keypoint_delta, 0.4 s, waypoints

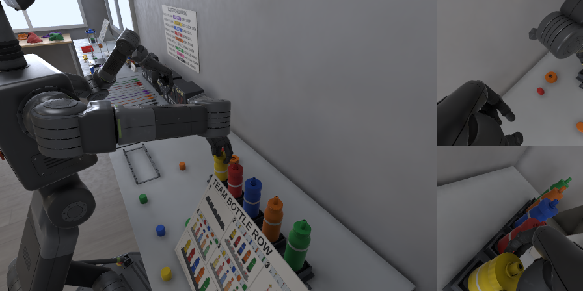R 1 584 794, 0 100 -1, 67 0 -75, 47, tips 9 15 124, 25 77 125, 7 78 125, -10 43 56, -22 42 51. L -227 381 977, 0 100 0, -95 0 -32, 8, tips 15 -30 125, 15 -63 126, 6 -43 75, -10 -40 66, -22 -39 59. Base. Camera 732, -1 56 83, 100 1 0

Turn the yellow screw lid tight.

R500500499512499486489500516t505507499i499497500m499497499r500500500l501499500 L501500498499500503499500502t500500500i502501500m500500499r500500500l500500500 B500500500
